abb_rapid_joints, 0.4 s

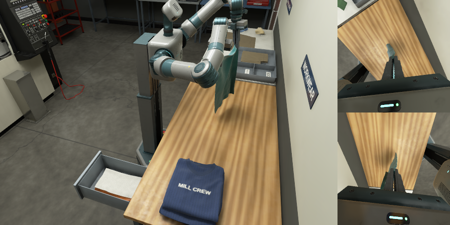R joints 109 41 -67 125 119 -97 10, 426 -128 1298, 8 22 -97, -99 14 -5, 4. L joints 135 27 -100 109 121 -87 -38, 502 84 1335, 17 0 -98, 89 -43 15, 5. Torso joints 787. Base. Camera 528 -1406 1941, -25 73 -63, 95 31 -2
T_ROB_R: MoveAbsJ [108.7,40.7,-66.5,125.2,118.5,-96.7,9.9], vmax, fine, tool0;
T_ROB_R: g_MoveTo 3.8;
T_ROB_L: MoveAbsJ [134.9,27.3,-100.1,109.0,121.0,-86.8,-37.6], vmax, fine, tool0;
T_ROB_L: g_MoveTo 5.3;
Set_torso [787.2];
Set_base [0.0,0.0,0.0];

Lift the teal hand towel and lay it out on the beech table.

T_ROB_R: MoveAbsJ [112.1,36.9,-69.2,120.8,121.7,-102.9,5.5], vmax, fine, tool0;
T_ROB_R: g_MoveTo 5.4;
T_ROB_L: MoveAbsJ [136.4,28.9,-102.6,112.9,127.0,-85.7,-23.1], vmax, fine, tool0;
T_ROB_L: g_MoveTo 3.5;
Set_base [0.0,0.1,0.0];
